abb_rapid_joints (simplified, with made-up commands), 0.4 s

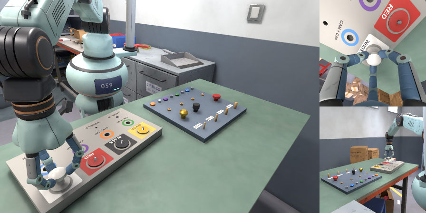R joints 28 60 51 4 62 -50, 580 -325 67, 1 -1 -100, 94 35 0, 26, tips 0 -18 145, 20 11 145, -19 12 145. Torso joints 282. Base. Camera 922 -316 383, -70 53 -47, 59 81 4
MoveAbsJ [28.4,60.0,50.6,3.8,62.3,-50.3], v10, fine, tool0;
g_MoveTo 25.9;
Set_thumb [0.0,-17.9,145.0];
Set_index [19.6,11.1,145.2];
Set_middle [-18.9,12.2,145.0];
Set_torso [282.0];
Set_base [0.0,0.0,0.0];

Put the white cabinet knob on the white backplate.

MoveAbsJ [28.0,60.3,50.1,3.4,62.8,3.2], v10, fine, tool0;
g_MoveTo 27.6;
Set_thumb [0.0,14.3,123.9];
Set_index [-23.0,-11.3,107.3];
Set_middle [23.4,-10.2,106.5];
